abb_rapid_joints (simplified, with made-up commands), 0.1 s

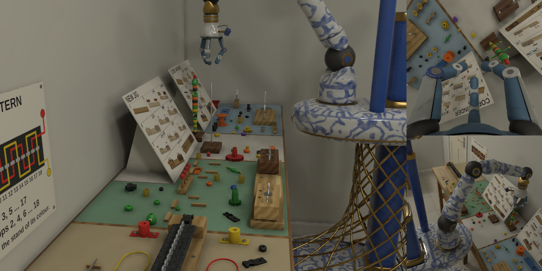R joints -23 28 -35 81 16 76 -36, 557 -5 310, 0 0 -100, 92 40 0, 30, tips 0 -23 146, 20 12 146, -20 11 147. Torso joints 567. Base. Camera 293 1749 503, 16 -95 -27, -99 -17 -1
MoveAbsJ [-23.0,28.5,-34.5,81.0,16.4,75.6,-35.9], v10, fine, tool0;
g_MoveTo 29.8;
Set_thumb [0.0,-23.2,146.4];
Set_index [19.6,11.6,146.5];
Set_middle [-19.7,11.4,146.6];
Set_torso [566.8];
Set_base [0.0,0.0,0.0];

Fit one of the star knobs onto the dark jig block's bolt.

MoveAbsJ [-23.0,28.6,-34.5,80.9,16.4,75.6,-35.8], v200, fine, tool0;
g_MoveTo 30.1;
Set_thumb [0.0,-23.0,146.1];
Set_index [19.9,11.9,146.6];
Set_middle [-19.7,11.9,146.4];
Set_base [1.7,-28.5,-0.1];
